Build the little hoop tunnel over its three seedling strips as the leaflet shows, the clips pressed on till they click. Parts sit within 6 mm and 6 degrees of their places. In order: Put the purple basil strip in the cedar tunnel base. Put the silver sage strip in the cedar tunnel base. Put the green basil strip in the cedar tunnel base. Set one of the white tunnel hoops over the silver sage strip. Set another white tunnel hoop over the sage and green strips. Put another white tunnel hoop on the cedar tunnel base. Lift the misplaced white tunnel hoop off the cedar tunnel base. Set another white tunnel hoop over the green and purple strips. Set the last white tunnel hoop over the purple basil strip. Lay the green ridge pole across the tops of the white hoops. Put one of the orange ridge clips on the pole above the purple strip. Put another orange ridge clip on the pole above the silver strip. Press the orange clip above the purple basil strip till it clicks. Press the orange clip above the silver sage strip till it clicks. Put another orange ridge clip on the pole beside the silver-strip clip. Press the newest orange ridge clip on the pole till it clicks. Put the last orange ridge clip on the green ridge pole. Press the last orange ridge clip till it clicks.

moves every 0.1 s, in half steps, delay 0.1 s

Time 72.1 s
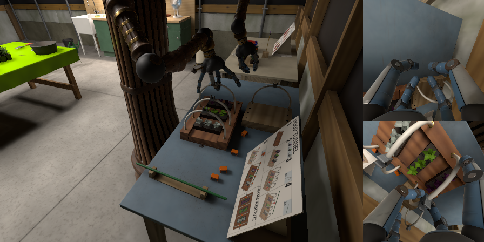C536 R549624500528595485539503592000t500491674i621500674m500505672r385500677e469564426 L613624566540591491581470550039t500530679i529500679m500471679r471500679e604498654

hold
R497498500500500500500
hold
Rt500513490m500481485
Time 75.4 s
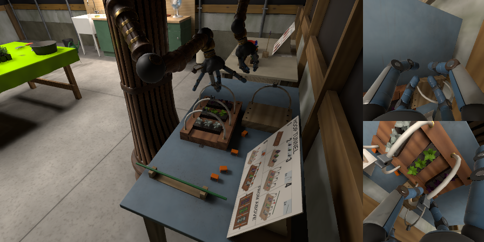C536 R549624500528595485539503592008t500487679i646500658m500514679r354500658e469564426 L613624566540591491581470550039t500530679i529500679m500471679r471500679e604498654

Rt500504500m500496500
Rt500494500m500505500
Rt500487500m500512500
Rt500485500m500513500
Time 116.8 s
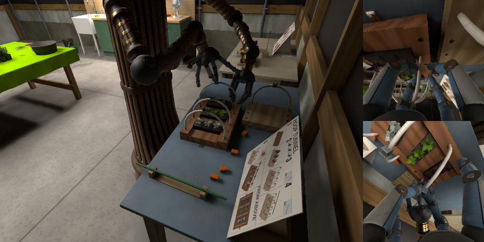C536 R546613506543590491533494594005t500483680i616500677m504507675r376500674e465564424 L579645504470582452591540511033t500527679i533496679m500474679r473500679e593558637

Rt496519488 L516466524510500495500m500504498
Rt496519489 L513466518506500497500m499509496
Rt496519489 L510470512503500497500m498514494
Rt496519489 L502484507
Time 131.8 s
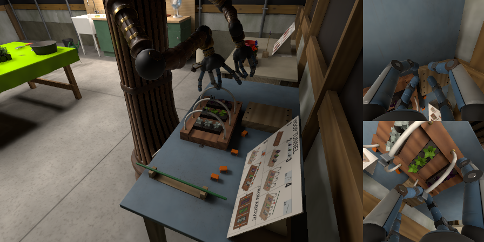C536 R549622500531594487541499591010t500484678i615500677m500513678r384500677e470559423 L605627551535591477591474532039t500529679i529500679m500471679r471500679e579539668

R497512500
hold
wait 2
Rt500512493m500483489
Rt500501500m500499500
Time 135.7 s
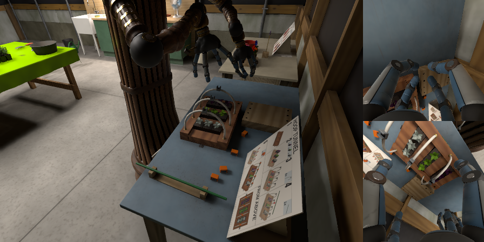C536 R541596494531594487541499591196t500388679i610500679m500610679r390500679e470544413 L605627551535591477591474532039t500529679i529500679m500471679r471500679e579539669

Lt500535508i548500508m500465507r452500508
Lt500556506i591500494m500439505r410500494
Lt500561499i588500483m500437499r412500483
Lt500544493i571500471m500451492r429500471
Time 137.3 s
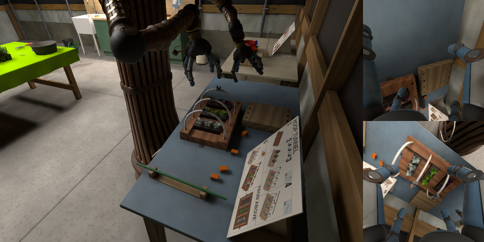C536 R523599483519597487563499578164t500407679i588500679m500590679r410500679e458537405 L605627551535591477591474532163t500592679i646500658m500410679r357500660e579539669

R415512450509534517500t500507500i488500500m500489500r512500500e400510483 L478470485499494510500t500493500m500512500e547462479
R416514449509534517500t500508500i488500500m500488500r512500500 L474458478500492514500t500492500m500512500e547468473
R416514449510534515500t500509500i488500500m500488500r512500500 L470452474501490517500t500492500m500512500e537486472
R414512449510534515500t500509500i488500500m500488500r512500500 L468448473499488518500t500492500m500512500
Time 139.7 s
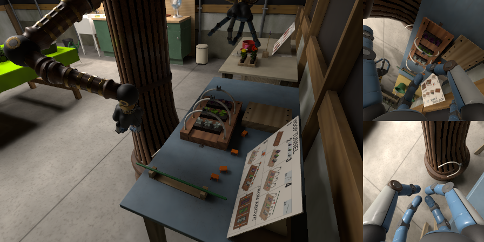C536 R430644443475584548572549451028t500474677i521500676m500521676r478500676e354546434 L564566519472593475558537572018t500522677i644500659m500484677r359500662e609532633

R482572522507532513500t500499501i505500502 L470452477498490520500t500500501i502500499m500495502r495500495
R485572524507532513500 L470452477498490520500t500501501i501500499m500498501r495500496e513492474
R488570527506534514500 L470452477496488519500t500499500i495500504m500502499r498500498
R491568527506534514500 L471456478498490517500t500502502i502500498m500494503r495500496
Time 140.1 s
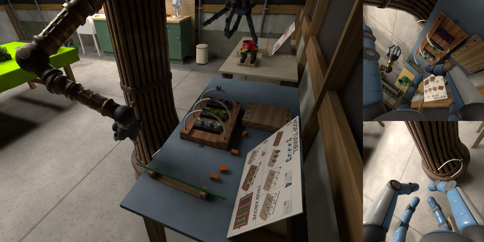C536 R427660448480578560552560439040t500470679i529500679m500530679r471500679e355555440 L557556513462588471546545576016t500520677i643500660m500484676r359500662e612531627

R494570530507532513500 L475464482498492514500i503500497r495500496
R498578537506528511500 L486478489499494510500i506500495r492500493
R501584545505524510500 L494492497499498504500i505500496r496500496
R509588555503520508500 Lr498500498
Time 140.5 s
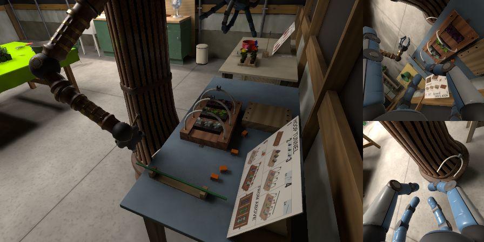C536 R426676455488572568530568433040t500471679i529500679m500530679r471500679e358566447 L553549509457584468538549579022t500521679i639500663m500479679r355500658e614529623

R516590559503518508500
R522588562503516506500e540544519 Li503500497
R526584563503516506500e543534504 L500500503
R529584566502516507500e544540514
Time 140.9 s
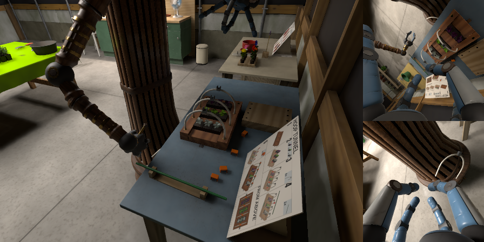C536 R431696469493568573517572433040t500471679i529500679m500530679r471500679e366577454 L553549509456584468538550578023t500521679i645500659m500479679r354500658e614530623

R529584566502516507500e546548533
R530582567502518507500
R530580567502518507500
R530580567503516506500
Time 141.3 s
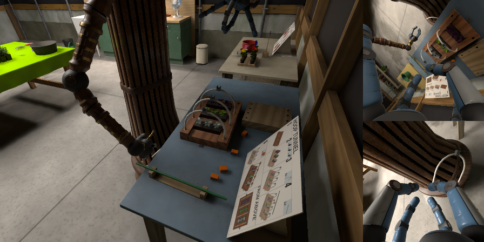C536 R438715483499566575504575434040t500471679i529500679m500530679r471500679e377587459 L553549509456584468538549578023t500521679i646500658m500479679r354500657e614530623

R529580563503516506500
R524568553500514506500
R518550539499510504500
R509526522
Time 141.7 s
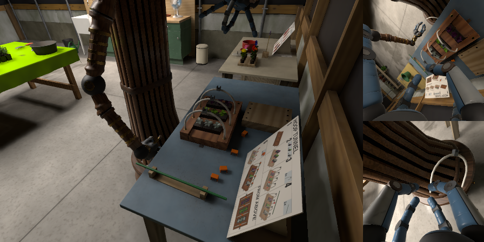C536 R444730496505563577493577437040t500471679i529500679m500530679r471500679e391598469 L553549510456584468538550578023t500521679i646500658m500479679r354500657e614530623

R502508507
hold
hold
hold
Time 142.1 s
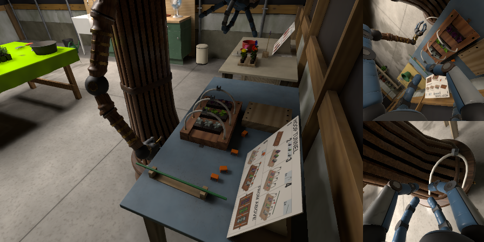C536 R445733497505564577492577437040t500471679i529500679m500530679r471500679e394599471 L553549510456584468538550578023t500521679i646500658m500479679r354500657e614530623

hold
R501500501
R501502501
L497498503
hold
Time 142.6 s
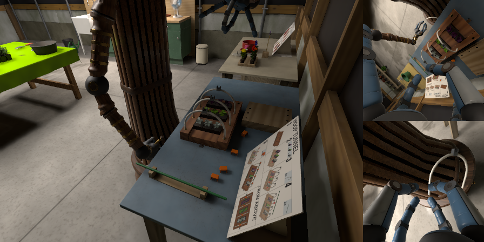C536 R445733497505564577493577436040t500471679i529500679m500530679r471500679e394599471 L553549510456584468538550578023t500521679i646500658m500479679r354500657e614530623

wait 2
R500504500 L497504500
R500516500e501516499 L497516500e500516500
R499532501e497534497 L499532501e500532500
R499542501e499544499 L499542501e500544500
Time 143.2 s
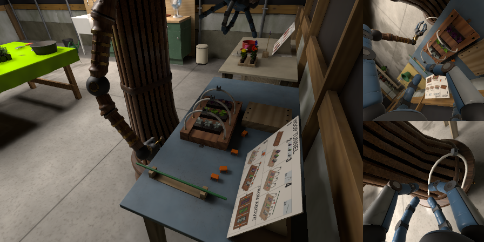C536 R445734497505564577493577436040t500471679i529500679m500530679r471500679e395601471 L553551510456584468538550578023t500521679i646500658m500479679r354500657e614531623

R499544501e504544501 L497544500e499546499
R499540501e501540499 L497538500e501542499
R499528499e496530499 L497526503e501528499
hold
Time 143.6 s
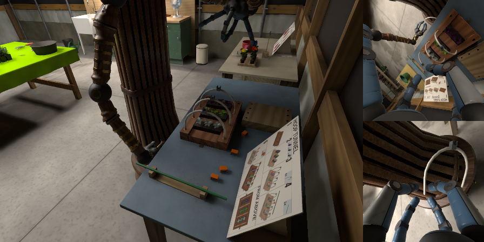C536 R445744498505564577493577437040t500471679i529500679m500530679r471500679e395610471 L553560510456584468538550578023t500521679i646500658m500479679r354500657e613541624

hold
hold
L497500500
hold
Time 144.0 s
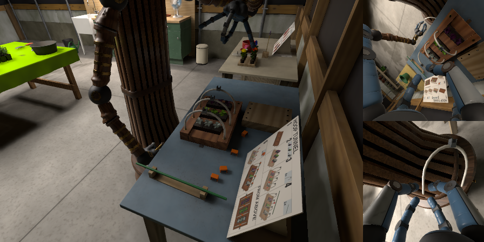C536 R445745497505564577493577436040t500471679i529500679m500530679r471500679e394612471 L553562510456584468538550578023t500521679i646500658m500479679r354500657e614542624

R503500506499502501500
R510502518499504504500
R519504532497504509500
R527506539498506511500e513502495
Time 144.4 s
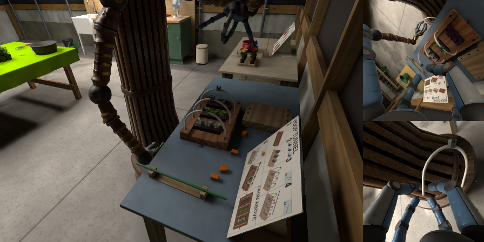C536 R446745499505564576490576436040t500471679i529500679m500530679r471500679e394612472 L553562510456584468538550578023t500521679i646500658m500479679r354500657e614542623

R527506542498506511500e517502488
R522510540499506510500e520506499
R518516539499504507500
R510518534
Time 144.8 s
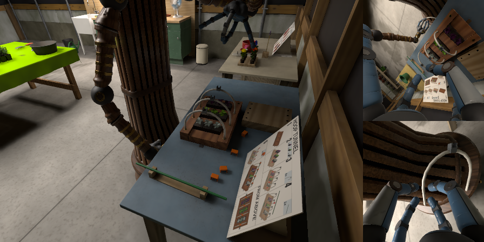C536 R452747508503566575481574436040t500471679i529500679m500530679r471500679e397613472 L553562510456584468538550578023t500521679i646500658m500479679r354500657e614542623

R504516525
R499512518
R500510514
R498512511
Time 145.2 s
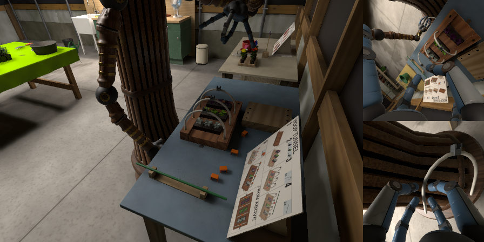C536 R454751514502566575480574436040t500471679i529500679m500530679r471500679e401615475 L553562510456584468538550578023t500521679i646500658m500479679r354500657e614542623

R499510510
hold
hold
R499500501
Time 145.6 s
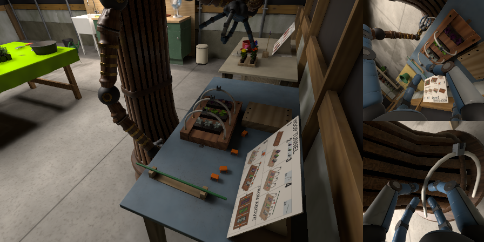C536 R454753515502566575480574436040t500471679i529500679m500530679r471500679e403616476 L553562510456584468538550578023t500521679i646500658m500479679r354500657e614542623

hold
hold
R499498499t500502500i499500500m500499500r501500500
R500498497t500507500i493500500m500493500r507500500
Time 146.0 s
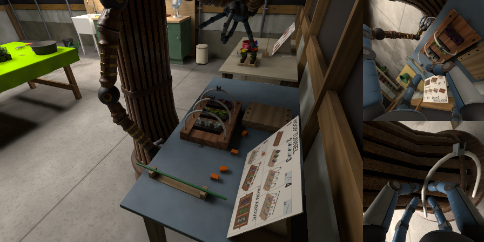C536 R454753516502566575480574436040t500471679i529500679m500530679r471500679e403616476 L553562510456584468538550578023t500521679i646500658m500479679r354500657e614542623

R499498499t500512500i488500500m500488500r512500500
Rt500513500i487500500m500487500r513500500
Rt500506499i493500499m500493499r507500499
Rt500505497i492500496m500492496r507500496
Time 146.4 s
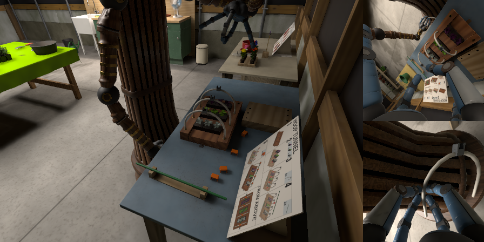C536 R454753515502566575480574436018t500482680i520501680m500519680r481500680e403615476 L553562510456584468538550578023t500521679i646500658m500479679r354500657e614542623

R499500499t500509494i486499491m500486491r513500491
Rt500513492i480499488m499481488r519500488
Rt500508496i489498494m498490494r510502495
Rt500504498i493500496m500493496r507501496
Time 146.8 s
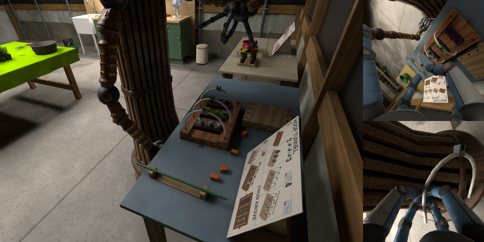C536 R454753515502566575480574436004t500488676i511500675m500511675r489500675e403615476 L553562510456584468538550578023t500521679i646500658m500479679r354500657e614542623

Rt500506497i491500495m500491495r509500495
Rt500499503i502500504m500503504r497500504
hold
Rm500501503r499500503
Rt500504498i496500498m500496498r504500498
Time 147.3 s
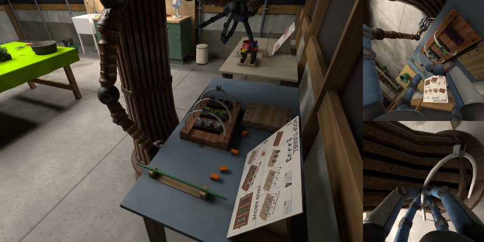C536 R454753515502566575480574436008t500486679i513500679m500514678r486500678e403615476 L553562510456584468538550578023t500521679i646500658m500479679r354500657e614542623

Rt500505497i493500496m500494496r506500496
Rt500500498i499500498m500500498r500500498
Rt500492501i508500501m500508501r492500501
Rt500488501i513500501m500512502r488500502
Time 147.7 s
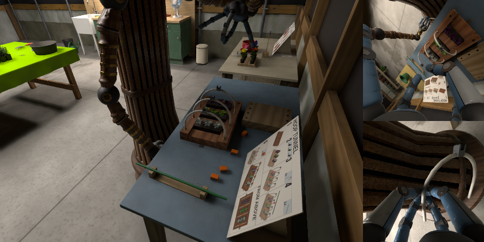C536 R454753515502566575480574436007t500487678i512500677m500513677r487500677e403615476 L553562510456584468538550578023t500521679i646500658m500479679r354500657e614542623

Rr489500502
hold
Rt500498500
hold
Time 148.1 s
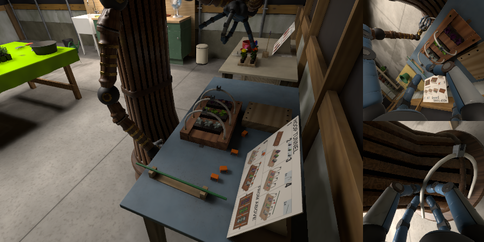C536 R454753515502566575480574436029t500476679i524500678m500524679r476500679e403615476 L553562510456584468538550578023t500521679i646500658m500479679r354500657e614542623

hold
hold
R497496500
R496494502
R494494500
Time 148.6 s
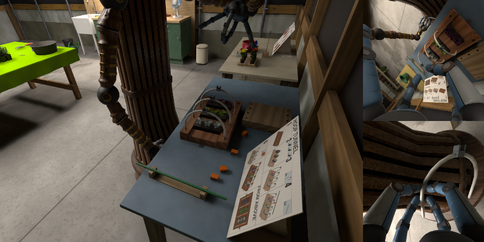C536 R453752515502566575480574436030t500475679i524500678m500524679r475500679e402615476 L553562510456584468538550578023t500521679i646500658m500479679r354500657e614542623

R496494499
hold
R497498500
R499498501
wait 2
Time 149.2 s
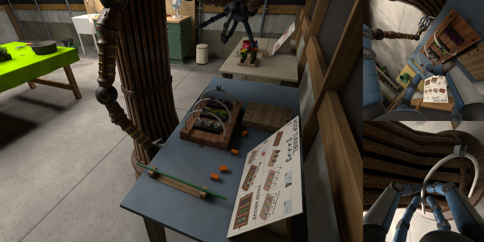C536 R453751515502566575480574436030t500475679i524500678m500524679r475500679e400615475 L553562510456584468538550578023t500521679i646500658m500479679r354500657e614542623

R499500504
R499500507e500504511
hold
R499500501
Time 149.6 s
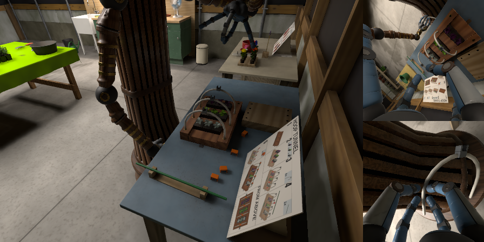C536 R453751516502566575480574436030t500475679i524500678m500524679r475500679e400615477 L553562510456584468538550578023t500521679i646500658m500479679r354500657e614542623

hold
Rt500505500i496500500m500495500r505500500
hold
Rt500505500i496500500m500495500r505500500
Rt500505500i495500500m500494500
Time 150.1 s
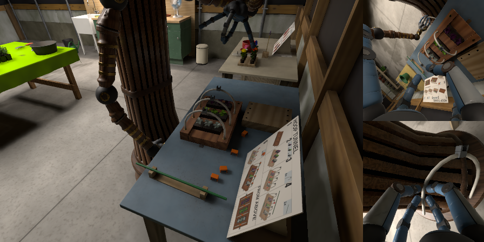C536 R453751516502566575480574436022t500480679i522500679m500521679r478500679e400615477 L553562510456584468538550578023t500521679i646500658m500479679r354500657e614542623

Ri495500500r501500499
Rt500501499i499500499m500499499r503500498
Rt500503498i495499497m500495497r508500497
Rt500506496i492499495m500492495r511501495
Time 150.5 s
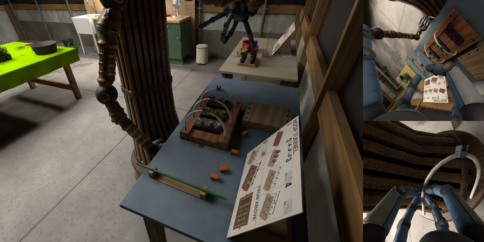C536 R453751516502566575480574436017t500481679i520501679m500518679r479499679e400615477 L553562510456584468538550578023t500521679i646500658m500479679r354500657e614542623

Rt500505497i493499496m500493496r508501496
Rt500504498m498494497r506501497
Ri495498497m498495497
hold
Rr506502497
R499496499
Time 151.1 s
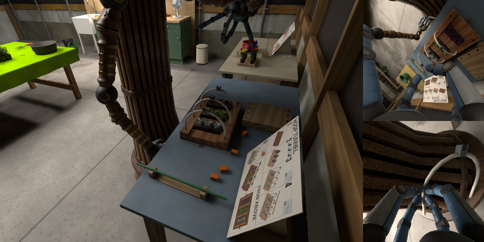C536 R453751516502566575480574436014t500483678i518501678m501516678r482499678e400615477 L553562510456584468538550578023t500521679i646500658m500479679r354500657e614542623

R498492496e492500512
R497486492e485502522
R500482489i495497498m497495498e482502525
R498478484e479500519
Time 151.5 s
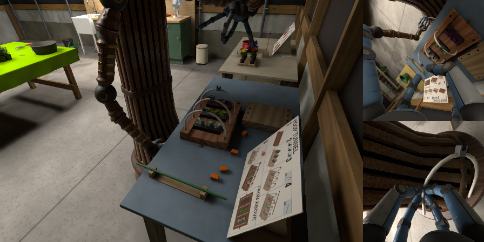C536 R452749515502566575480574436014t500483678i518501678m501516678r482499678e398615479 L553562510456584468538550578023t500521679i646500658m500479679r354500657e614542623

R499470480e478496506
R498466476e474488489
R496462475i495496497r505503498e472484471
R498460473e472480457
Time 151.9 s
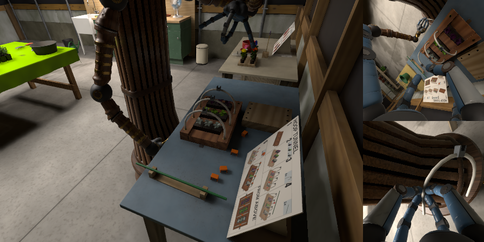C536 R452743510502566575480574435014t500483678i519501678m501516678r482499678e392614480 L553562510456584468538550578023t500521679i646500658m500479679r354500657e614542623

R499458472t500504498i494496497m496494497e474476451
R498468479i493496497m496493496r507503497e483480459
R498484490t500505497i492496496m496492495r508503496
hold
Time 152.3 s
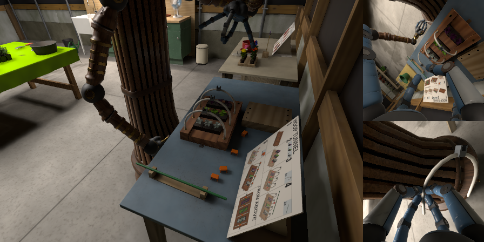C536 R452735505502566575480574435013t500483678i518501678m500516678r482499678e386609470 L553562510456584468538550578023t500521679i646500658m500479679r354500657e614542623

hold
Ri492495496r508504496
hold
L497498500
